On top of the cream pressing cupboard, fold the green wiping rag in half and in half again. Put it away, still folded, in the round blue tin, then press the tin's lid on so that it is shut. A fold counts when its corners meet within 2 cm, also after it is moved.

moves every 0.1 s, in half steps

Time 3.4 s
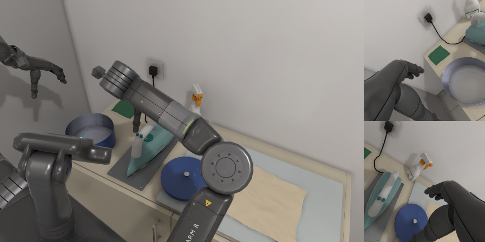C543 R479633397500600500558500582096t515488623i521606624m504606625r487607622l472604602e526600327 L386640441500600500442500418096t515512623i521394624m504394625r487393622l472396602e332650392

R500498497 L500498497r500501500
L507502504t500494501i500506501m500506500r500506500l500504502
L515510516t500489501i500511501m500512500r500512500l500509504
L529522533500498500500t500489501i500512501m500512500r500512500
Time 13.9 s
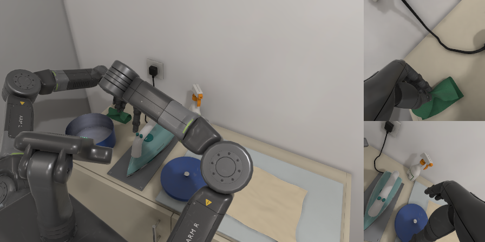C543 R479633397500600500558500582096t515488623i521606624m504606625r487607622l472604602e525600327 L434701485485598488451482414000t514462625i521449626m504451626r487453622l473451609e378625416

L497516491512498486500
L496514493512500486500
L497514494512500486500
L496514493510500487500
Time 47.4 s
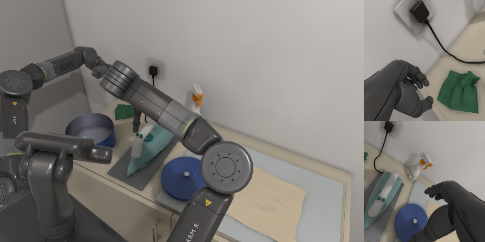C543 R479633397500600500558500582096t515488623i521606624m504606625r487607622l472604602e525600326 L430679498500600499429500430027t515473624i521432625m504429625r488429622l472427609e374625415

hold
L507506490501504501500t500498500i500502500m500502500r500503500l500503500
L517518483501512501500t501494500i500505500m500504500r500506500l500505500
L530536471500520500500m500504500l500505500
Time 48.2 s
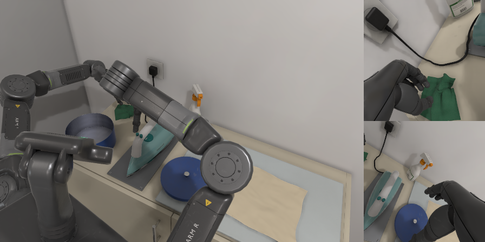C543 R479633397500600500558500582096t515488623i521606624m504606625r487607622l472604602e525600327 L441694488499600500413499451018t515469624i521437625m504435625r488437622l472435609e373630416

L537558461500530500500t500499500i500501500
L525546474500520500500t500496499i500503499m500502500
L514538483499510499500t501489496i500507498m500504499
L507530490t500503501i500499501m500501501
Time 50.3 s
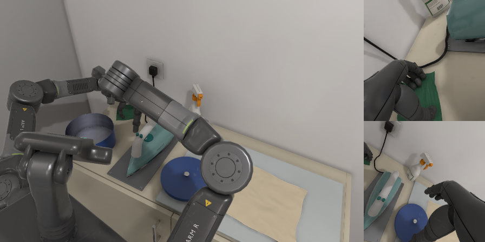C543 R479633397500600500558500582096t515488623i521606624m504606625r487607622l472604602e525600327 L446707484500600500408500461056t515488623i521412624m504422624r488423622l472421610e376637419

L499506496t502472496i500519500m500506500
Lt503463491i500523498m500509499
Lt502474493i500518498m500509499r500503500l500503500
Lt499519504i500496501m500496501r500497500l500498500
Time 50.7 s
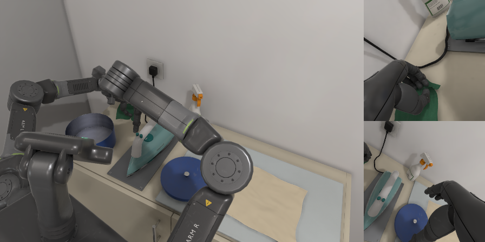C543 R479633397500600500558500582096t515488623i521606624m504606625r487607622l472604602e525600327 L446708484500600500408500461005t517454617i521435623m504431623r488426622l472424610e376637419

L497506494i500487502m500491502
Lt498527506i500484503m500489503
L499510496t499513502i500487502m500492502
L497510497t500510501i500491501m500494502
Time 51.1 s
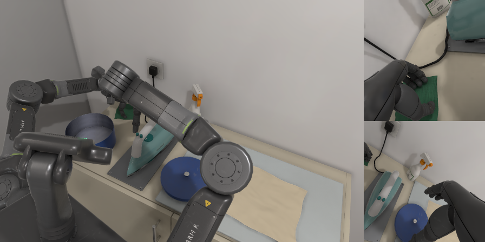C543 R479633397500600500558500582096t515488623i521606624m504606625r487607622l472604602e525600327 L446707483501600500408501461042t515480624i521423625m504423625r487423622l472421610e376637419

Lt500507500m500495501
Lt500507500
Li500496500
Lt500506501
Lt500507501i501497500
L500496497500500500500t500501501i501500500m500500501r500503500l500502500
L499488499500500503500t500497500i500504500m500504500r500505500l500504500
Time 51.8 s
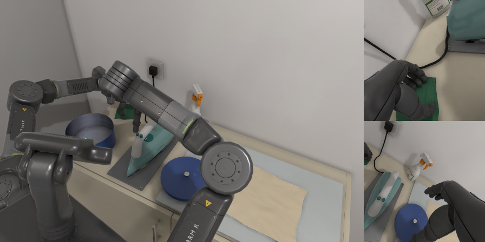C543 R479633397500600500558500582096t515488623i521606624m504606625r487607622l472604602e525600327 L446707484501600500408501461047t515483625i522420626m504422626r488424622l472422610e376637419

L496478496t500496500i500505500m500505500r500506500
L492456497500496503500t500495500i499505500m500506500l500504500
L489442497500490500500t500496500i500506500m500505500
L489446500500478500500t500499500i500502500m500501500r500503500l500504500
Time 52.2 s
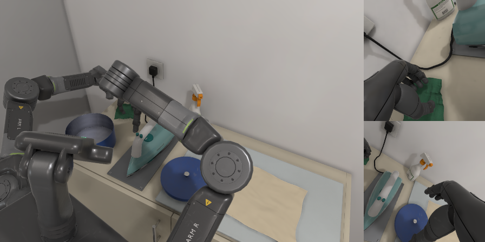C543 R479633397500600500558500582096t515488623i521606624m504606625r487607622l472604602e525600327 L445701484500600500409500459036t515478624i521426626m504428626r488429622l472426610e374633418

L490464498500468500500t501487498i500508499m500504499r500504500l501505500
L493474501499462501500t500499500i500502500m500501500r500500499l501500500
L491476503499460501500t500492498i500506499m500503499r500498500
L490476501499460501500t499505501i500499500m500499500
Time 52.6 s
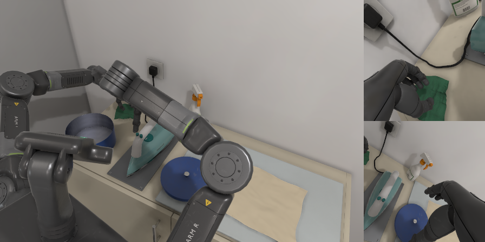C543 R479633397500600500558500582096t515488623i521606624m504606625r487607622l472604602e525600327 L443695485500600499423499437025t515471623i521432625m504430625r488430622l473427610e374626415

L489476500501460501500
L487476501501458501500
L486478503501458501500
L486478503500460500500e524460485
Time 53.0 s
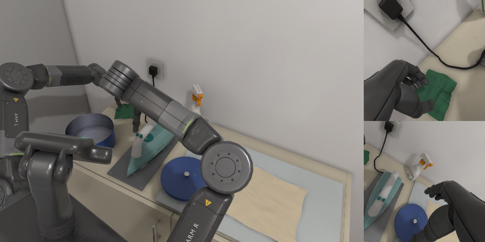C543 R479633397500600500558500582096t515488623i521606624m504606625r487607622l472604602e525600327 L440691485499600499442499418031t515476625i521430625m504429625r488429622l473427610e377616411

L487478501500460500500e520468486
L487476501500460500500e517474489
L487478501499460501500e519478490
L486476503499460501500e517482492
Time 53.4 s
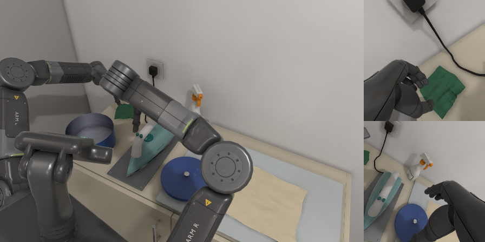C543 R479633397500600500558500582096t515488623i521606624m504606625r487607622l472604602e525600327 L438687486499600499462499408031t515476625i521430625m504429625r488429622l473427610e380610408

L486478503500460500500e516486493
L487478501501462501500e510490496
L487482501501466501500e507496499
L492484500500474500500e504500501
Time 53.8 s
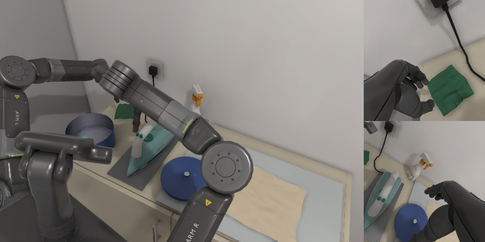C543 R479633397500600500558500582096t515488623i521606624m504606625r487607622l472604602e525600327 L435684487499600499488499401031t515476625i521430625m504429625r488429622l473427610e382607407

L494490500500482500500e503504503
hold
hold
L500496497500500500500
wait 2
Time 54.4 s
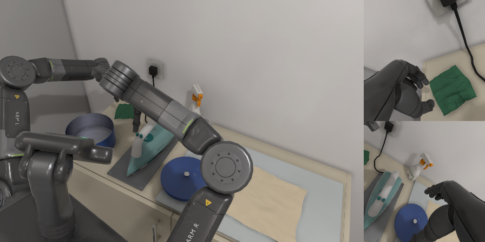C543 R479633397500600500558500582096t515488623i521606624m504606625r487607622l472604602e525600327 L434683487500600498494498400031t515476625i521430625m504429625r488429622l473427610e382608408

L507510496i500501500m500501500r500501500l500501500e500512508
L511526495500498500500e497526517
L520552492e501540527
L523568492500496500500e506550533
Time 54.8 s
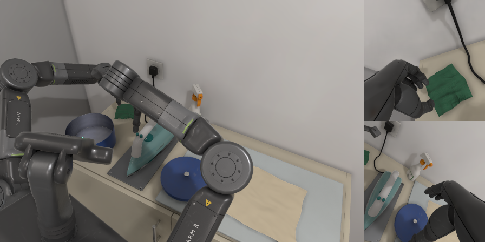C543 R479633397500600500558500582096t515488623i521606624m504606625r487607622l472604602e525600327 L437689487499600498495498400030t515476625i521431625m504430625r488430622l473428610e382611410

L526576492500496500500e506556533
L520574492e502558531
L511558495e502544523
L506542494e505528514
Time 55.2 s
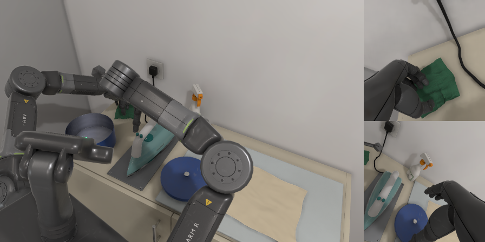C543 R479633397500600500558500582096t515488623i521606624m504606625r487607622l472604602e525600327 L440703486499600498497498400030t515476625i521431625m504430625r488430622l473428610e383621415

L503530497
L503528497
L501524499
L500522497
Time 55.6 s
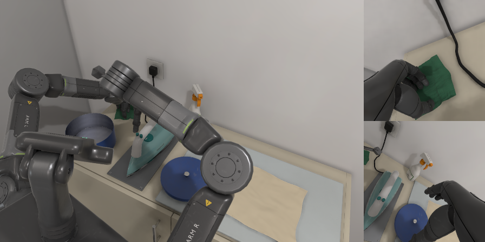C543 R479633397500600500558500582096t515488623i521606624m504606625r487607622l472604602e525600327 L440707486500600499497499400030t514476625i521432625m504431625r488430622l473428610e384623417

hold
L499518496t501499500i500498501m500500501
L499518496
hold
Li501497501
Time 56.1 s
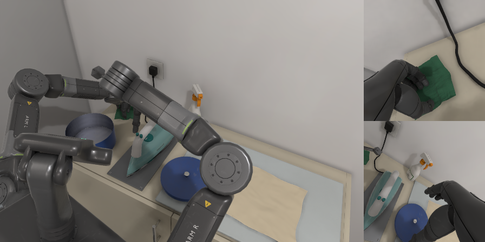C543 R479633397500600500558500582096t515488623i521606624m504606625r487607622l472604602e525600327 L440707486500600499497499400029t514476624i521432625m504431625r488430622l473428610e384624417

L497516494
L497514494t502499500
L497510494i501496501
Lm499499501
L499508496t502499500
hold
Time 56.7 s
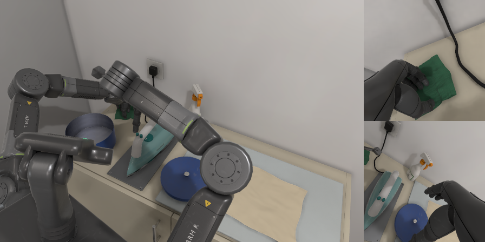C543 R479633397500600500558500582096t515488623i521606624m504606625r487607622l472604602e525600327 L440707486500600499497499400029t516476625i521432625m504431625r488430622l473428610e384624417

Li500495502
Lt499500500m500498501
hold
L500498497500500500500
L500504497i501494501
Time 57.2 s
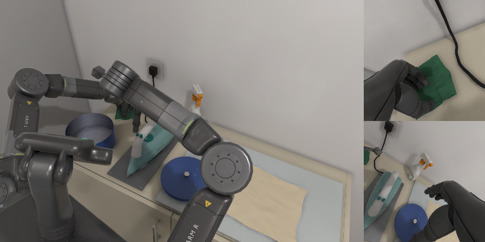C543 R479633397500600500558500582096t515488623i521606624m504606625r487607622l472604602e525600327 L441707486500600500497500400030t515475625i521430626m504430626r488430622l473428610e384623417

L499508496499498501500
Li500496500m500501500
L496508493i500496500
Lm500501499
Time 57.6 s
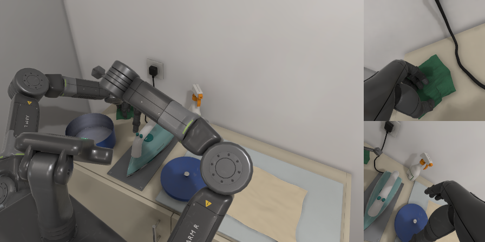C543 R479633397500600500558500582096t515488623i521606624m504606625r487607622l472604602e525600327 L441707486500600500497500400031t515476625i521428626m504430626r488430622l473428610e384623417

Li500498500
Li500499500
hold
L497508497499500501500i500500499
Li500501500
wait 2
Lt500495500i500504500m500504500r500506500l500504500
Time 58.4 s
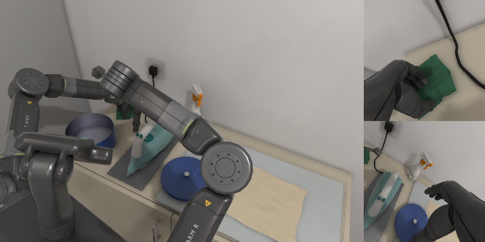C543 R479633397500600500558500582096t515488623i521606624m504606625r487607622l472604602e525600327 L441707486500600500497500400031t515476625i521429625m504431625r488430622l473428610e384623417

L497508494i500505500
Lt500494500m500504500r500506500l500505500
Lt500494500i500505500m500505500r500506500l500505500
Li500505500r500506500l500505500
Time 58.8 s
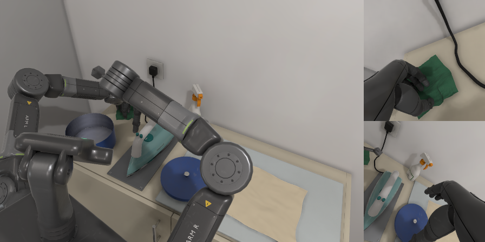C543 R479633397500600500558500582096t515488623i521606624m504606625r487607622l472604602e525600327 L441707486500600499497499400022t515473625i521435625m504437625r488438622l473434610e384623417

L496508499501500501500t500494499i500505500m500505500r500506500l500506500
Lt500492499i500505500m500505500r500506500l500506500
Li500505500m500505500r500506500l500506500
L496506499i500505500m500505500r500506500l500506500
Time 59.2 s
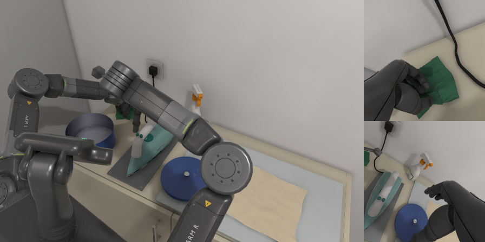C543 R479633397500600500558500582096t515488623i521606624m504606625r487607622l472604602e525600327 L441707486500600500497500400011t515468625i521441625m504443625r487446622l472441610e384623417

Lt500493500i500505500m500505500r500506500l500506500
Li500505500m500505500r500506499l500506500
Lt500493499i500505500m500505500r500505499l500506499
Lt500491499i500506500m500505500l500505499
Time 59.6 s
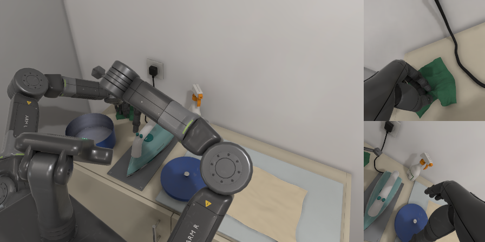C543 R479633397500600500558500582096t515488623i521606624m504606625r487607622l472604602e525600327 L441707485500600500497500400002t515465625i521447626m504449625r487452621l472449609e384623416

L497508500t500491499i500506499m500505500
Li500506499m500504500
Lt500491499
L497508497t501490497i499504499m501502499
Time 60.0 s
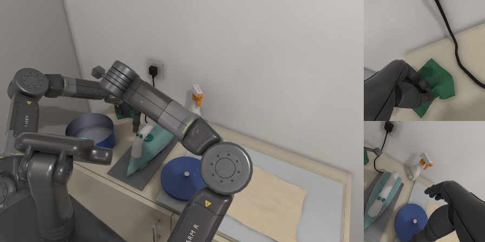C543 R479633397500600500558500582096t515488623i521606624m504606625r487607622l472604602e525600327 L441707486500600500497500400000t515463626i522449626m503451626r487453621l472451609e384623417

L497508497t501485495i499507498m501504498
L497506497t501481493i498509496m501505497
hold
Li499508497
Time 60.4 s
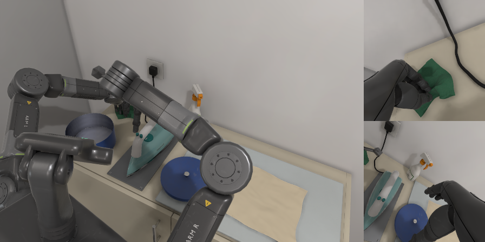C543 R479633397500600500558500582096t515488623i521606624m504606625r487607622l472604602e525600327 L441707486500600500497500400000t515462626i521449626m504450626r487453621l472451609e384623417

hold
hold
hold
L499490499496506501500t501483495
L499482499490514504500t501485495i499507497m500505498
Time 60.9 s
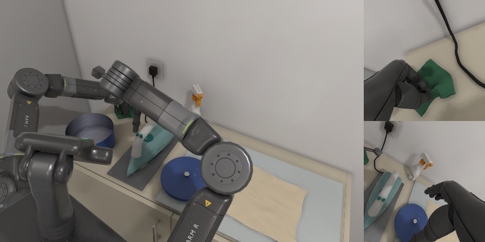C543 R479633397500600500558500582096t515488623i521606624m504606625r487607622l472604602e525600327 L440707486500600499496499400000t515462626i522450626m504450626r487453621l472451609e384623416

L499464501486522505500t501487496i499506498
L501450499483530508500m500504499
L500440497481534507500t500489497i499506498
L500440494480536508500t501490497
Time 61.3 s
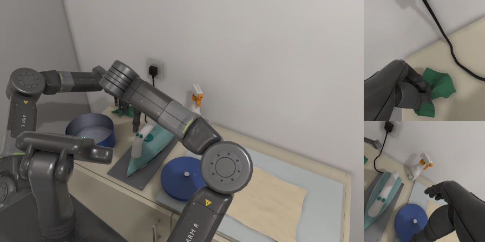C543 R479633397500600500558500582096t515488623i521606624m504606625r487607622l472604602e525600327 L440699486494599489479488403000t515462626i521449626m504452626r487453621l472451609e382623416

L493444493479536507500
L489448488479536507500m501502498
L481452483479536507500i499505498
L475456477480536508500
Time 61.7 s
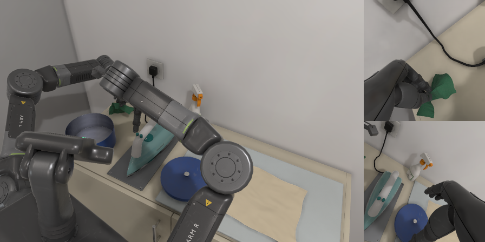C543 R479633397500600500558500582096t515488623i521606624m504606625r487607622l472604602e525600327 L438689484486596477459474413000t515462626i521450626m504451626r487453621l472451609e381624416

L475464477480536508500m500503499
L481478483481534510500t501490497
L499512501490526513500
L518544522501516513500
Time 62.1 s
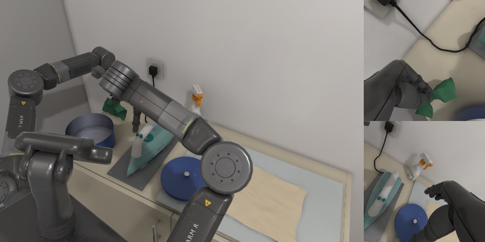C543 R479633397500600500558500582096t515488623i521606624m504606625r487607622l472604602e525600327 L434685481475592471443462427000t514462626i521450625m504452626r487453621l472451609e383626417

L533560535511508509500
L536552540517504503500
L528536532517502497500
L515522519516500493500
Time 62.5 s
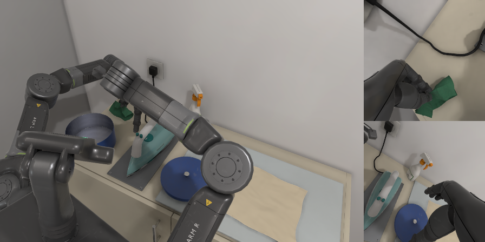C543 R480633397500600500558500582096t515488623i521606624m504606625r487607622l472604602e525600327 L440696489471593479442465426000t514462626i521450625m504452626r487453621l472451609e391631420

L507510504510500493500
hold
hold
hold
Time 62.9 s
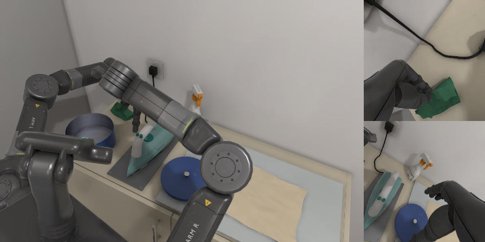C543 R479633397500600500558500582096t515488623i521606624m504606625r487607622l472604602e525600327 L440697490473595483441470425000t514462626i521450625m504452626r487453621l472451609e390631420

hold
hold
L494498497510500493500
L490498496520500483500
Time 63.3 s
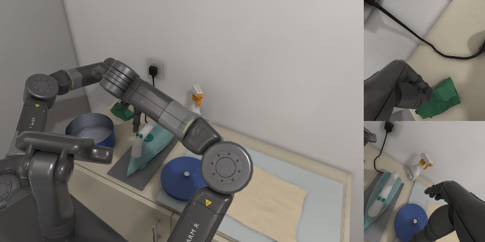C543 R479633397500600500558500582096t515488623i521606624m504606625r487607622l472604602e525600327 L440698490474596485440472425000t514462626i521450625m504452626r487453621l472451609e389631420

L486500491526502478500
L486502488526502475500
L483506488527502474500
L480510488527502474500
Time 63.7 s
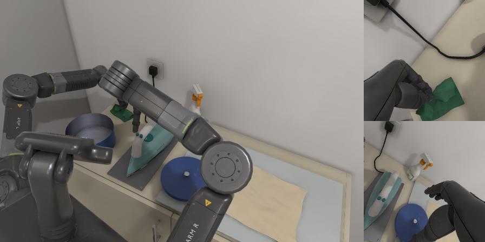C543 R479633397500600500558500582096t515488623i521606624m504606625r487607622l472604602e525600327 L438698489490599502437495422000t514462626i521450625m504452626r487453621l472451609e373630416

L479512487526500475500
L480512486522500479500
L487508490514500486500
Lt501490497
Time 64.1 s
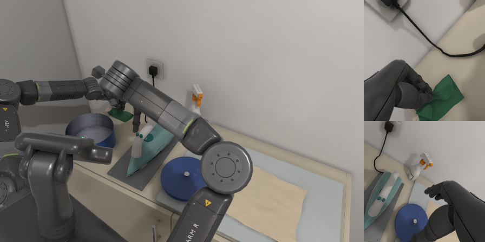C543 R479633397500600500558500582096t515488623i521606624m504606625r487607622l472604602e525600327 L435701488504599516438515423000t514463626i521451625m504452626r487453621l472451609e362632412

L500498497
hold
hold
hold
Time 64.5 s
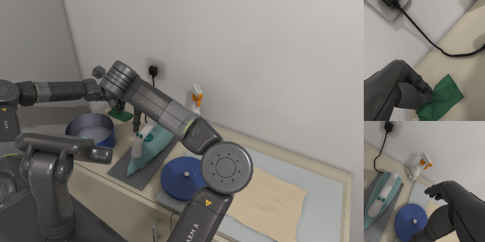C543 R479633397500600500558500582096t515488623i521606624m504606625r487607622l472604602e525600327 L435701488504598517438516423000t514463626i521451625m504452626r487453621l472451609e362632412

L499496496506496494500
L499498493513492490500
L497498491516490488500
L497496491516490488500
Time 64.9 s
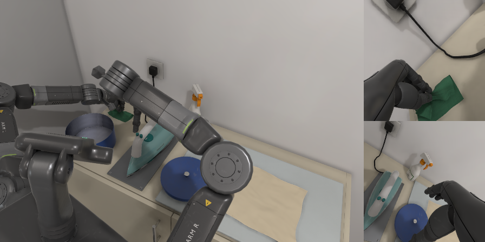C543 R479633397500600500558500582096t515488623i521606624m504606625r487607622l472604602e525600327 L435701488509597525443525422000t514463626i521451625m504452626r487453621l472451609e359634411

hold
hold
L503496497
hold
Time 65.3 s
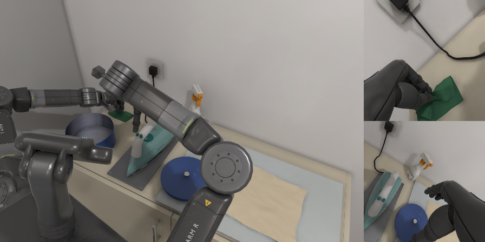C543 R479633397500600500558500582096t515488623i521606624m504606625r487607622l472604602e525600327 L435701487511596528445529422000t514463626i521451625m504452626r487453621l472451609e356636411

hold
hold
L499494499491502508500
L499492501480506517500
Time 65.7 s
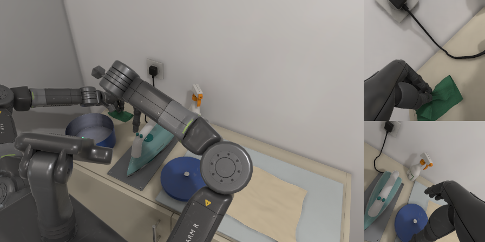C543 R479633397500600500558500582096t515488623i521606624m504606625r487607622l472604602e525600327 L434701487508597524443525421000t514463626i521451625m504452626r487453621l472451609e357636411

L501486504470508524500
L500488503468508525500
L497488500470512524500
L492492497473516521500
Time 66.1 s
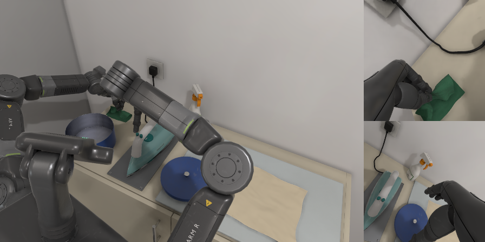C543 R480633397500600500558500582096t515488623i521606624m504606625r487607622l472604602e525600327 L434699488494600505436500423000t514463626i521451625m504452626r487453621l472451609e367628413

L483496494479524515500
L476500493486526508500
L473508492496522496500
L480514494507512485500
